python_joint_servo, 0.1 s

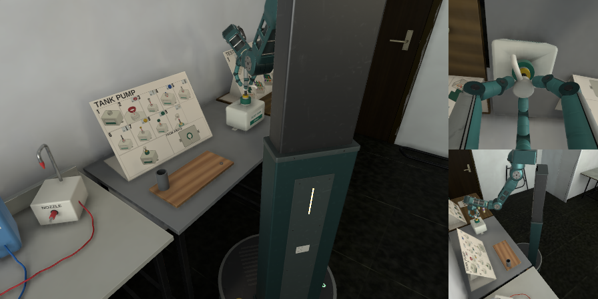R joints -10 26 81 -40 -100 -106, 535 7 203, 0 0 -100, -27 96 0, 34, tips 0 -25 152, 22 13 153, -22 12 152. Torso joints 823. Base. Camera -737 350 692, 83 -15 -54, -20 -98 -3
arm.servo_j([-0.170, 0.461, 1.422, -0.705, -1.743, -1.857])
arm.gripper.move(0.034)
arm.move_thumb(0.000, -0.025, 0.152)
arm.move_index(0.022, 0.013, 0.153)
arm.move_middle(-0.022, 0.012, 0.152)
torso.move(0.823)
base.move(0.000, 0.000, 0.000)

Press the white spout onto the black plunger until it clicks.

arm.gripper.move(0.018)
arm.move_thumb(0.000, -0.023, 0.151)
arm.move_index(0.017, 0.010, 0.151)
arm.move_middle(-0.018, 0.011, 0.151)
